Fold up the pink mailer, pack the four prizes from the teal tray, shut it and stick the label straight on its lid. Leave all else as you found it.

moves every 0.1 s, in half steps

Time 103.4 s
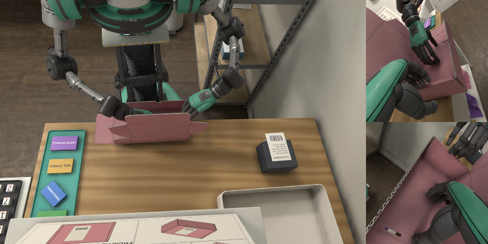C564 R470726353501600499600499506083t515498624i522596626m504596625r487596622l473596607e385696400 L517708361486599493592516537043t515482624i521424625m504426625r488423622l473421609e562686449

Rt502501501 L530472497518494500500t500517500i500484500m500475504r500485500l500485499
L565460497530488508500m500483499r500489500
L594462501542482513500m500497497
L601466502545478516500m500504497l500499500
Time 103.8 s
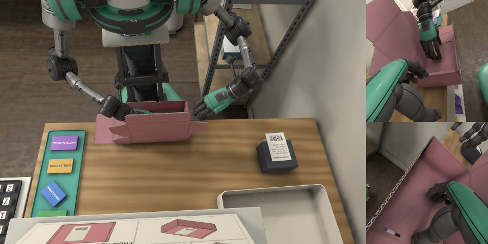C564 R471726353501600499600499506083t516498625i522596626m504596625r487596622l473596607e385696400 L532700362479597515586512550074t515497624i521410625m504406626r487409622l473408608e566681445

Rt501502500m498505501 L588472489543476519500l500499500
L560480469535472523500
Rm497506501 L531488449531468527500m500501500
L512494437526464530500
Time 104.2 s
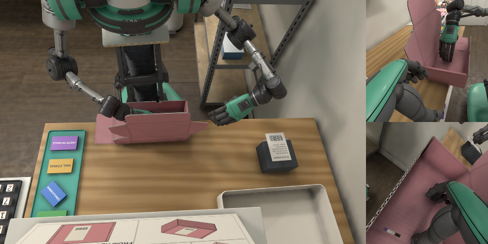C564 R471726353501600499600499507083t515497624i522596626m504596625r487596622l473596607e385696400 L542695356456584531570511570073t515497624i521410625m504409625r487409622l473407608e568677436

Rt500503500 L499498429521462530500
L496498427521462530500
L495498429521462530500
L495500429519462531500
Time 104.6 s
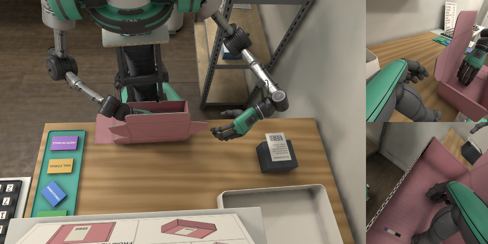C564 R471726353501600499600499507083t515497624i522596626m504596625r487596622l473596607e385696400 L541694340430566527545511589073t515497624i521410625m504409625r487409622l473407608e564679427

Rt500503501m498505501 L495500429519462531500
L495500429519462531500
L487500431518462529500
L473500431520466528500
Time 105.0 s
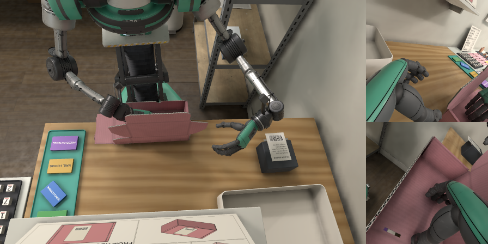C564 R471726353501600499600499507083t515497624i522596626m504596625r487596622l473596607e385696400 L537692325412545514517504598073t515497624i521410625m504409625r487409622l473407608e559682421

L451500444515478522500
L419500466507496510500
L421500492501508502500
Rt500503501 L454500515500512500500
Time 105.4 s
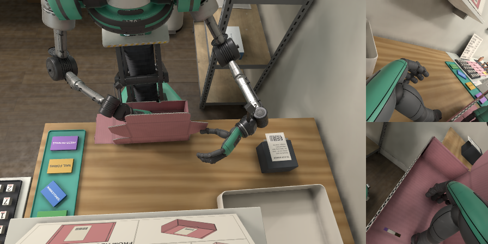C564 R471726353501600499600499507083t515498624i522596626m504596625r487596622l473596607e385696400 L522691321408538514516500599073t515497624i521410625m504409625r487409622l473407608e553685418

Rm498505502 L483502530500512500500
L493502537500512500500
L492504535500510500500
L491506536
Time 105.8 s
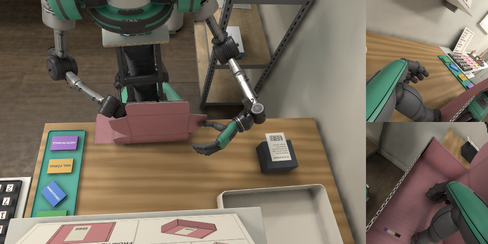C564 R471726353502600499600498507083t515498625i522596626m504596626r487596622l473596607e385696400 L520692329410538521523500597071t515496624i521410625m504409625r487409622l473407608e553687422

L491508537500504500500
L491508537
Rt500503500 L486510536t501505500
Rm497505501 L481512534t500508500
